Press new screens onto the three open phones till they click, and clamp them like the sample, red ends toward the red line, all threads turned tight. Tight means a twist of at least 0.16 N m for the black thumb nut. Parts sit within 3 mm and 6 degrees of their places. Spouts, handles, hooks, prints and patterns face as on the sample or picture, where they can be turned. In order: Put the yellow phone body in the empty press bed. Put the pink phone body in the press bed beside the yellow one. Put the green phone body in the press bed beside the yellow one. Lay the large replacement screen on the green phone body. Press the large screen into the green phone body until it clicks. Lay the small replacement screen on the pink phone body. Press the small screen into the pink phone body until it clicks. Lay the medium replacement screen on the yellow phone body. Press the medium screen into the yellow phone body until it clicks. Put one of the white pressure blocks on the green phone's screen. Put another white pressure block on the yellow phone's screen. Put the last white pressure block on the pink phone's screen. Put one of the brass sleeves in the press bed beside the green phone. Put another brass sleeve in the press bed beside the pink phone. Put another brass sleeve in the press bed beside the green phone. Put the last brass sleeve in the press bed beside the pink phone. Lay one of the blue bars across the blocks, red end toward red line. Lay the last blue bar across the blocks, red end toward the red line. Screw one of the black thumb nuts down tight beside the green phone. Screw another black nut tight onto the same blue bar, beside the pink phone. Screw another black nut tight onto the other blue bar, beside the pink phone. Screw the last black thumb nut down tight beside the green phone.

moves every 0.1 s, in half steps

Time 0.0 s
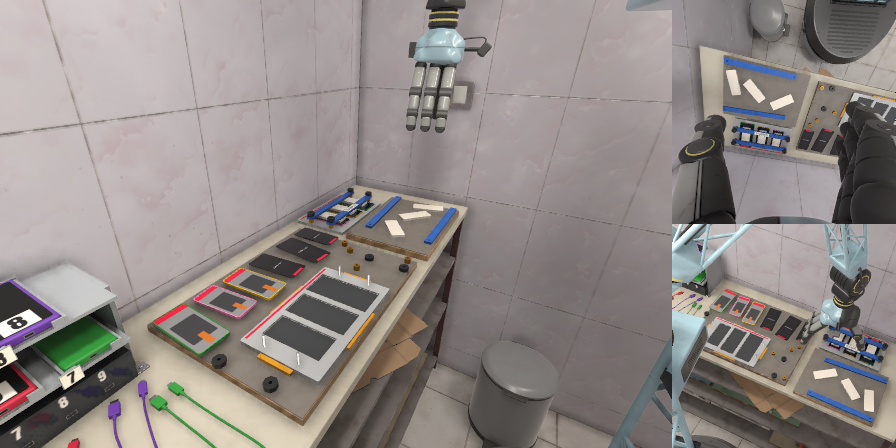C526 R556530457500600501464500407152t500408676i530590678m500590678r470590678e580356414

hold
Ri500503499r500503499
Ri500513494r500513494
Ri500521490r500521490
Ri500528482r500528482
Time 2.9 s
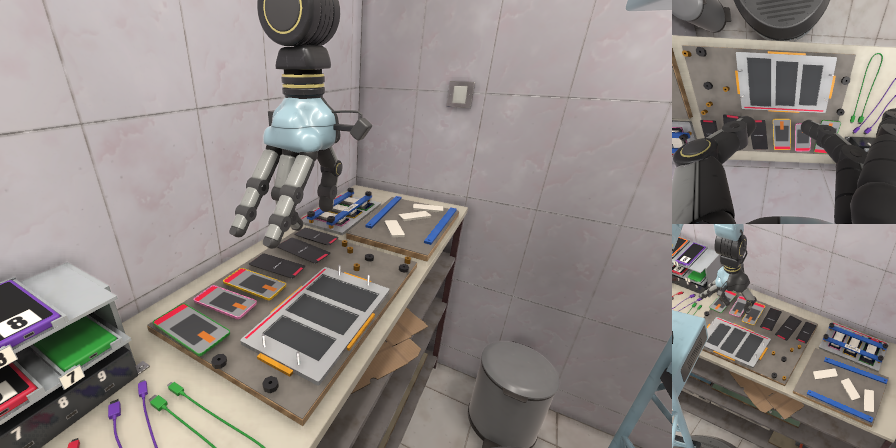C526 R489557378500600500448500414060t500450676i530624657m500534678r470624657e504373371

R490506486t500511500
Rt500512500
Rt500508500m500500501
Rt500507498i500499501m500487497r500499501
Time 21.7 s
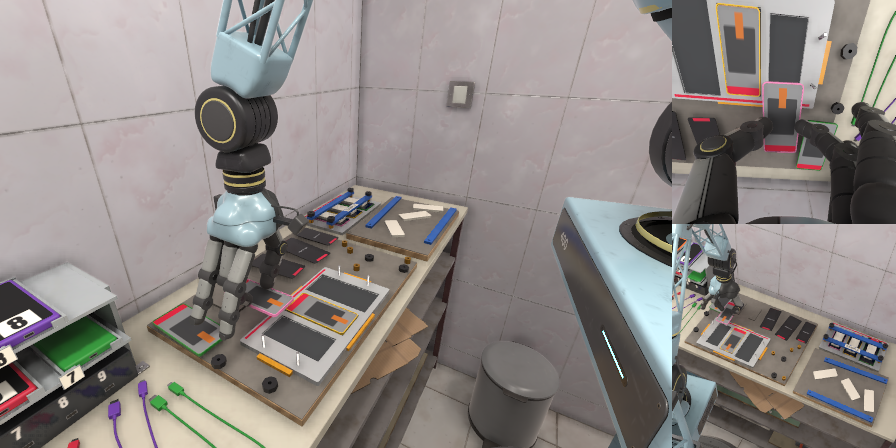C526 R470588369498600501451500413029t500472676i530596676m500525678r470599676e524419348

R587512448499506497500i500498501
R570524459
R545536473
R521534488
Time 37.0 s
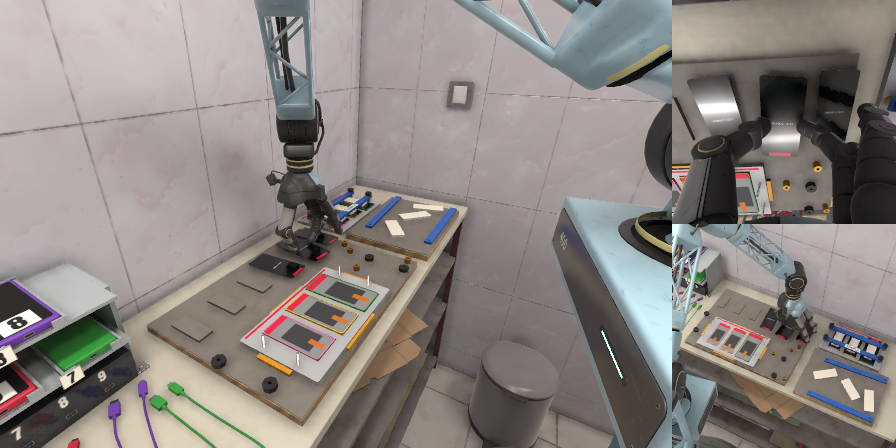C526 R482599435500600500560500580034t500471676i530603673m500528678r470603673e494452351

R503454495500488500500t500508498i500498501r500498501
R504464491500476500500e516472487
R507474486498458499500e519470494
R509476480498440499500i500498501r500498501e529462501
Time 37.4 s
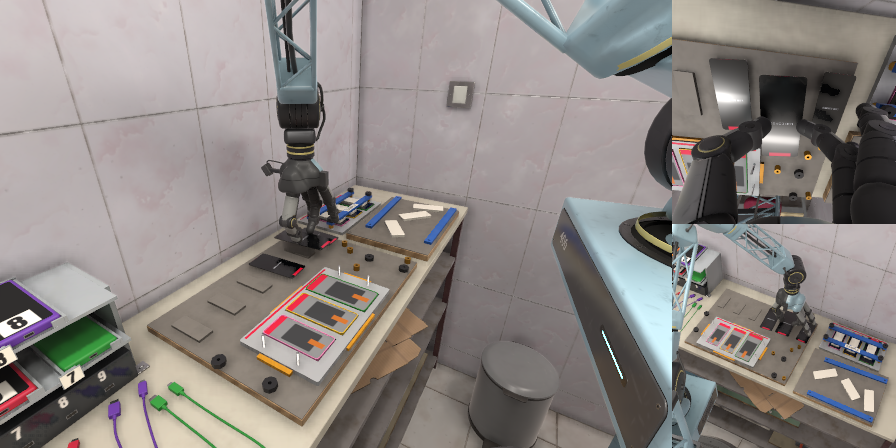C526 R483592432500600500541500591033t500471676i530601674m500527678r470601674e498445349

R514478473500420500500e540450506
R517484465500408500500e546446508
R520490458498402499500e547448513
R520494458498402499500e547452516
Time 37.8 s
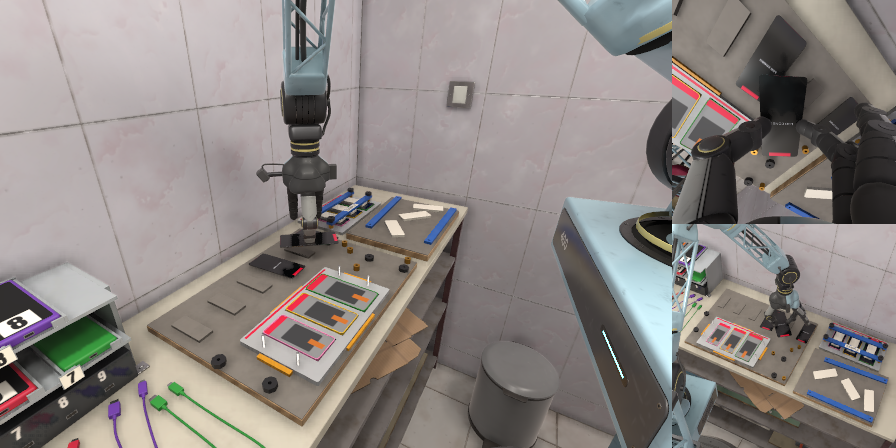C526 R486589425500600500476500597033t500471676i530600674m500527678r470600674e507435350

R520496458497400501500e548456519
R522498454497398501500i500498500r500498501e550460520
R522500454498396499500e550462520
R521500456500396500500e548464521
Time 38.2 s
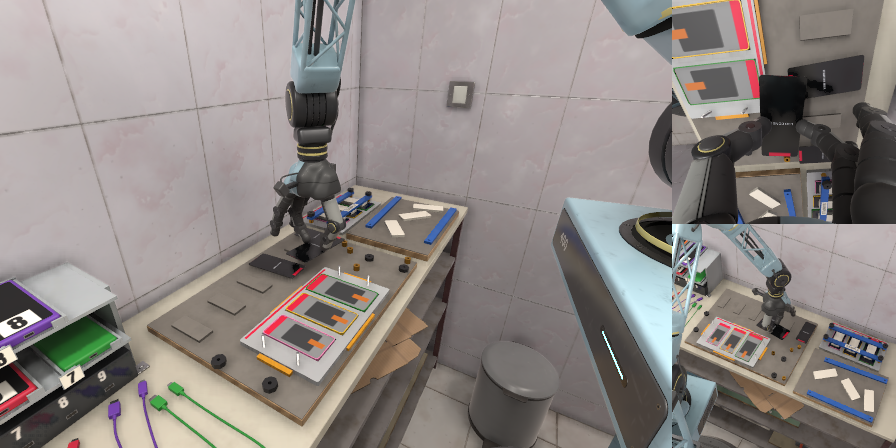C526 R490589416500600500417500556033t500471676i530598675m500527678r470599675e517426354

R521500456499396502500i500496501e547468523
R522500454497396501500
R522500454498396499500
R521498456500396500500
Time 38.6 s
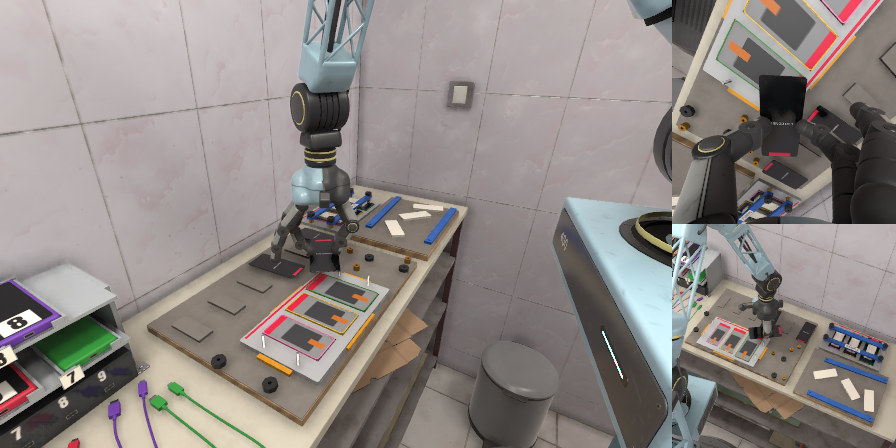C526 R495589407500600500401500485033t500471676i530594676m500527678r470599675e527420359

R520498458499400502500
R521500459497404501500
R518502464498416499500
R514504469500430500500
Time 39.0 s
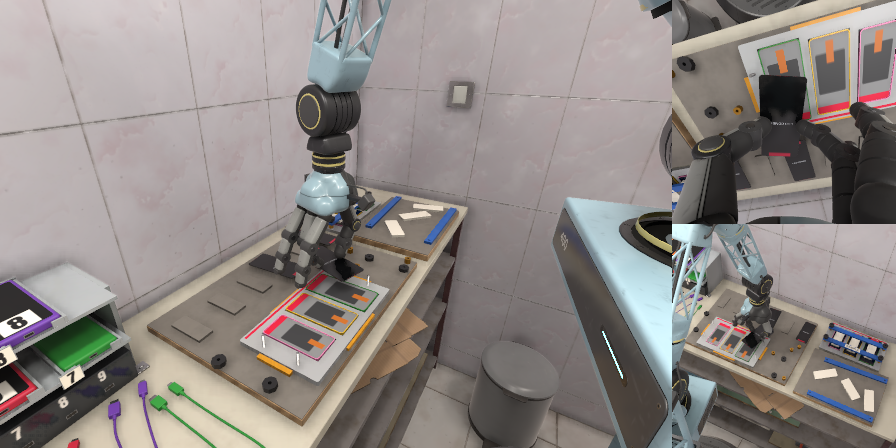C526 R498589399500600500427500432033t500471676i530594676m500527678r470599675e535416363

R512504472500448500500
R512508476498466499500
R513520475498484499500
R513532475
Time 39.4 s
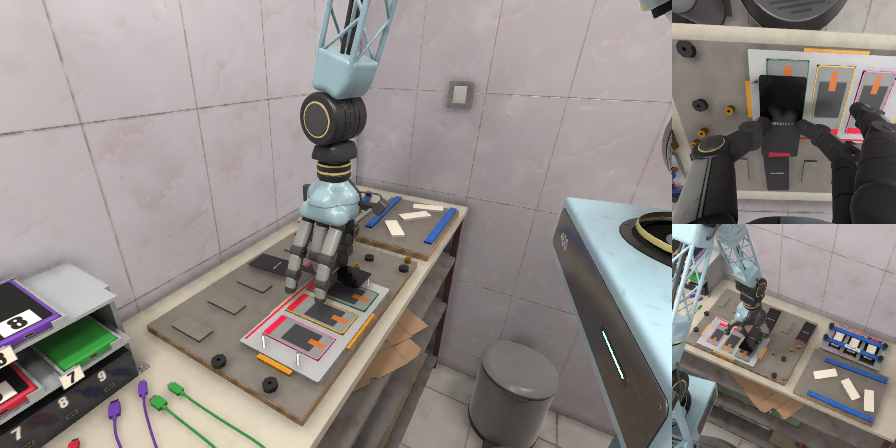C526 R501592393500600500448500414033t500471676i530594676m500527678r470598675e536416365

R507526483
R503512492500500500500
hold
hold
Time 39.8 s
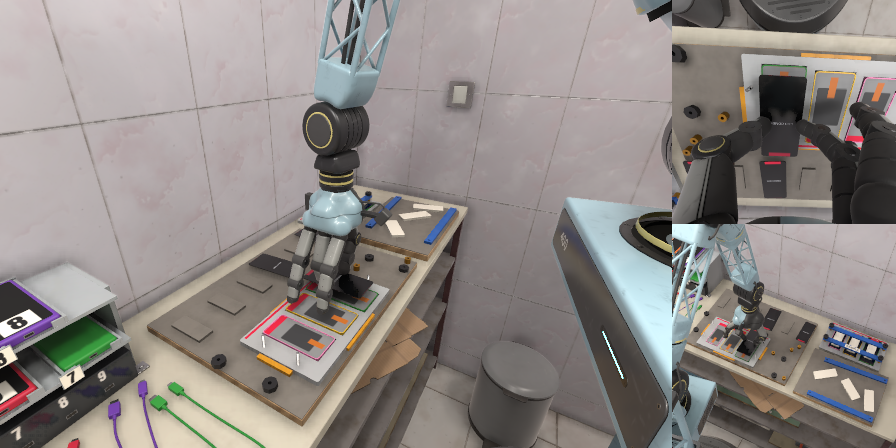C526 R502595392500600500448500414033t500471676i530594676m500527678r470598675e534418366

R506506495
R511514491500498500500
R511518491
R506518495
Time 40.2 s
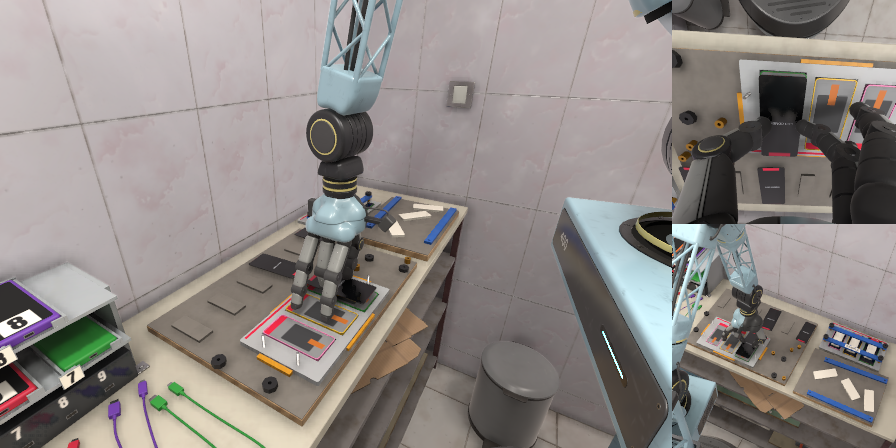C526 R503597390500600500449500414033t500471676i530594676m500527678r470598675e533419366

R505514496
R503510499i500501500m500488496
Rt500504498i500508497m500492497r500506496
R500502500t500499500i500521489m500500499r500518488
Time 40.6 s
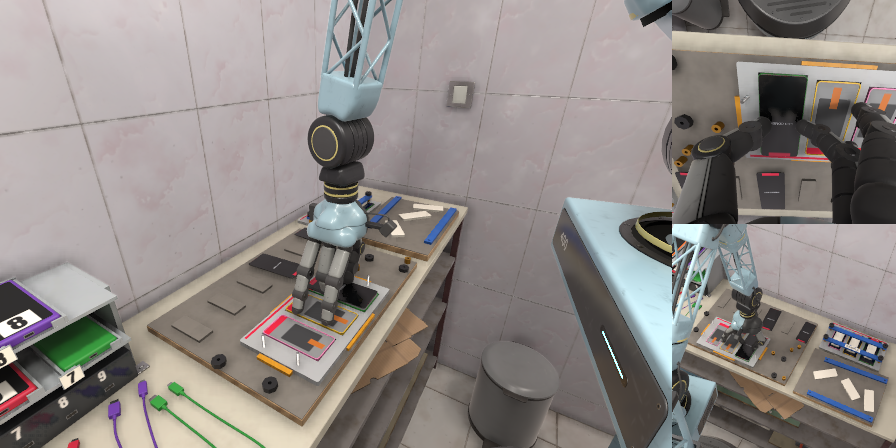C526 R504599390500600500449500414033t500471676i530598674m500527678r470601674e532420368

R500500500t500495500i500522487m500505500r500519488
Rt500494500i500519487m500506500r500516489
Ri500514489m500507500r500513490
Rt500497500m500503500
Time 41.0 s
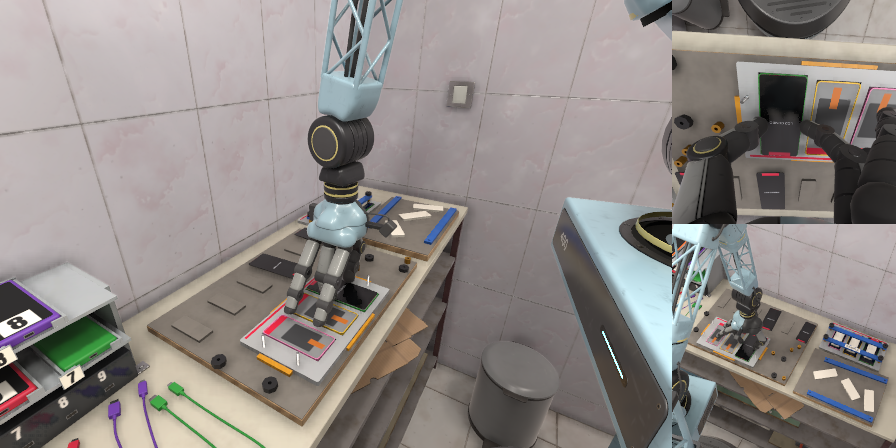C526 R504599390500600500449500414042t500466676i530620661m500532678r470619662e532420368

hold
hold
hold
R500494500
R500488500t500501500m500499500e507492490
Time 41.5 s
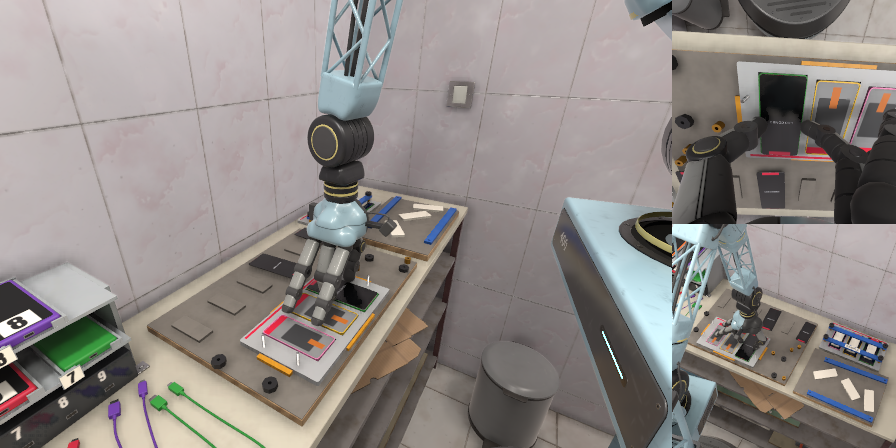C526 R504599390500600500449500414045t500465676i530625657m500533678r470625657e532420368

Rt500504500m500496500e504492491
hold
Rt500504500m500496500
Rt500504500m500496500
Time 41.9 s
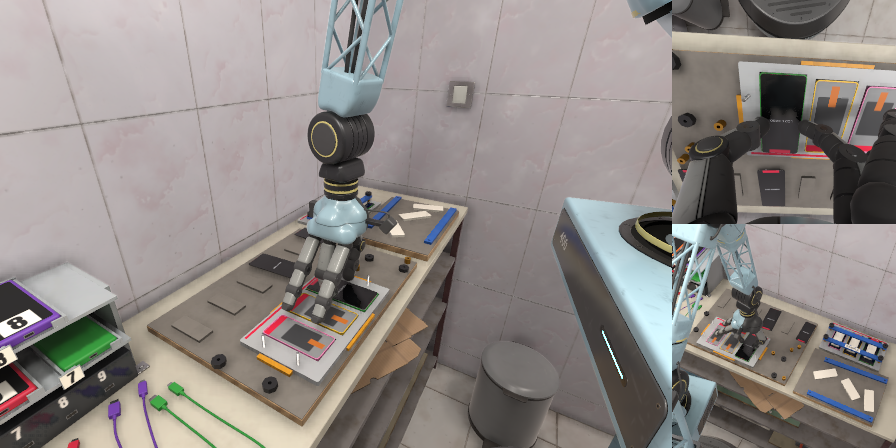C526 R504598390500600500449500414037t500469676i530625657m500529678r470625657e532419366

Rt500504500m500496500
Rt500504500m500496500
Rt500500501m500499500
Rt500503500i500498502m500495499r500498501
Rt500501500i500500499m500499500r500500499
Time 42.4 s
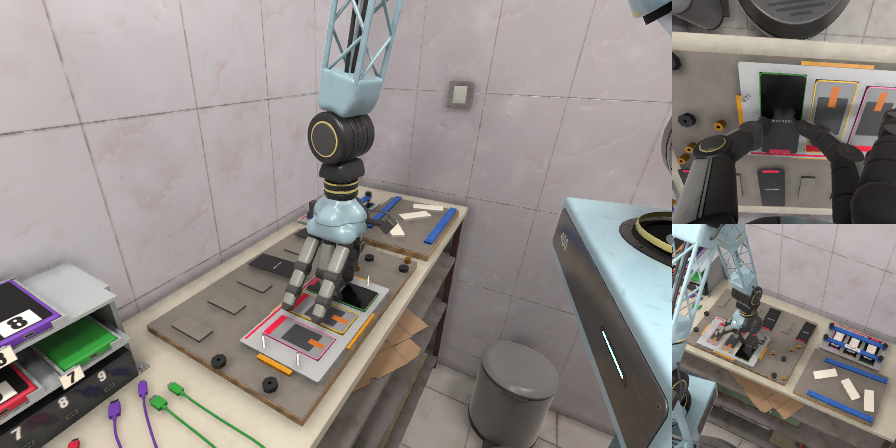C526 R504598390500600500449500414030t500472676i530625657m500525678r470624657e532419366

Rr500500499
Rt500504499i500499501m500495499r500499501
Rt500501500i500503498m500500501r500501500
R500504500t500503499i500503498m500496499r500500501
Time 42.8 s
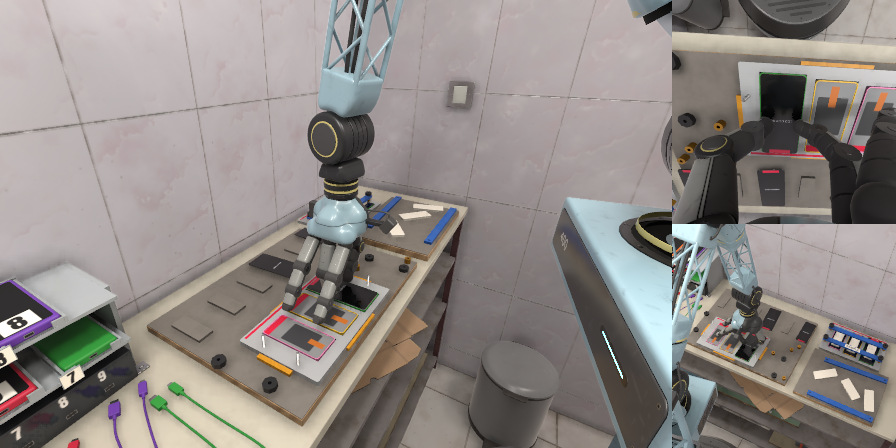C526 R504598390500600500449500414024t500474675i530622660m500521677r470624658e532419366

R500508500t500500501i500503497m500502501r500501499
R500508500
R500506500
R500506500
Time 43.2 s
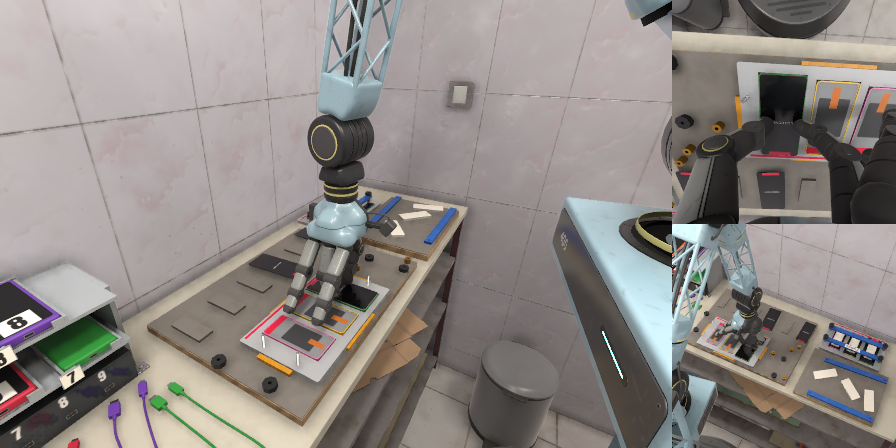C526 R504599390500600500449500414024t500475676i530624657m500522678r470621660e531420367

R500508500t500499500r500503497
Rr500503497
R500508500r500503497
Rm500501500r500503497
Rr500503497
Rm500502501r500503497
R500510500r500507494
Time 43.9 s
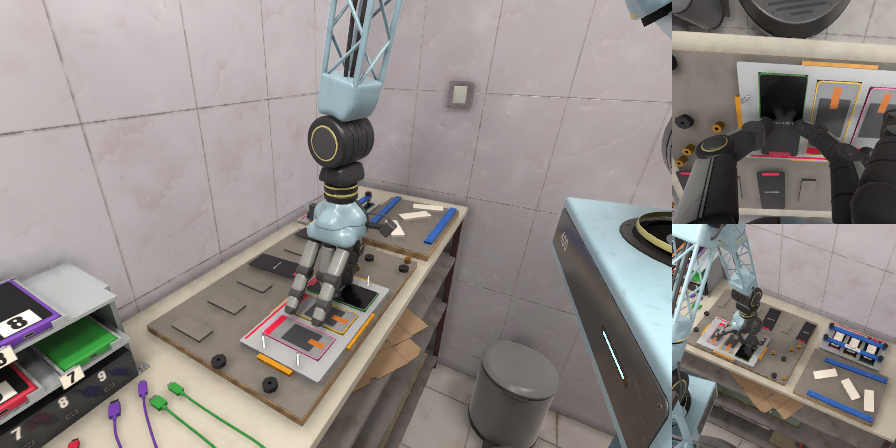C526 R504599390500600500449501414025t500475675i530624657m500523677r470618663e531420367

hold
R500512500t500498501r500507494
R500514500
Rm500502502
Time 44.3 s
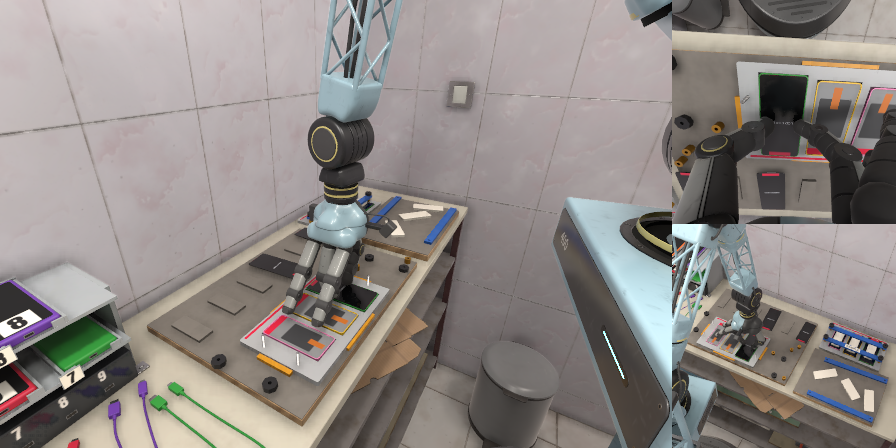C526 R504599390500600501449501414025t500475675i530624657m500523677r470624657e531420367

hold
hold
R500490500t500493502m500508502
R497466508t500492502m500510502
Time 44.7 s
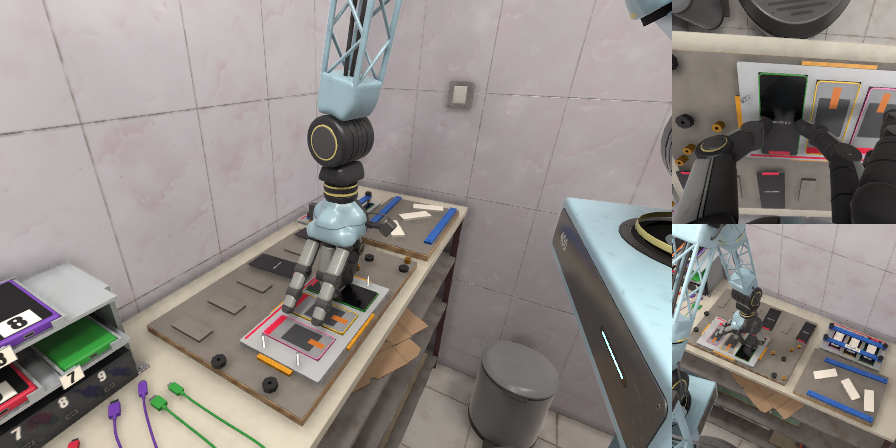C526 R504598390500600500449500414031t500472676i530624657m500526679r470625657e531420367

R492448533499500502500t500494500m500507500
R485446560t500499499m500501499
R477466586m500498499e517498521
R471486597
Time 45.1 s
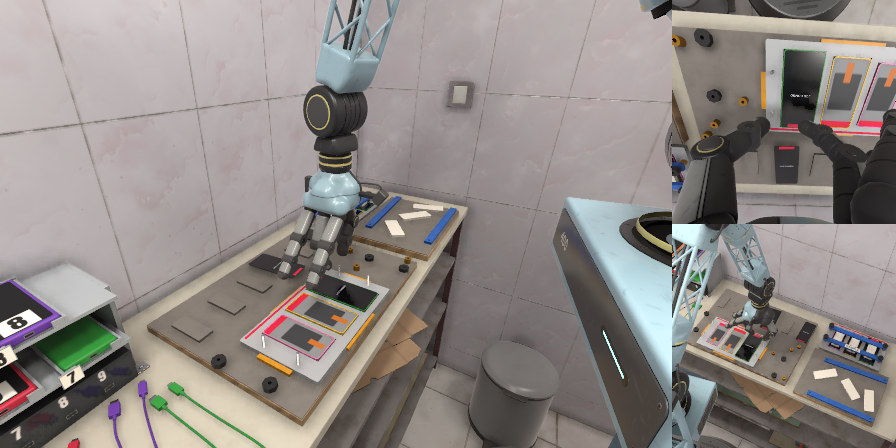C526 R500589403500600500449500414037t500469676i530625657m500530678r470625657e538416368

R471498602
R473502603
R472502600
R472502600
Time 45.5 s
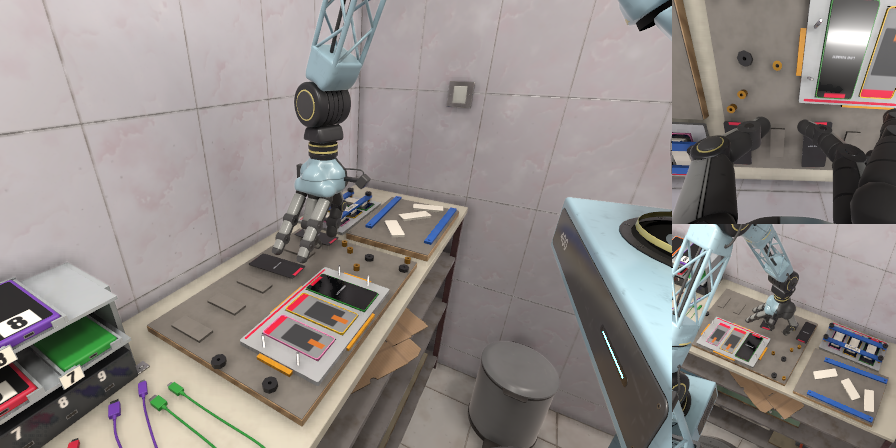C526 R494589424500600499449499414036t500469676i530625657m500529678r470625657e537422378

R471500602
R471500602502502501500
R473508595e484542545
R476518588e480546542
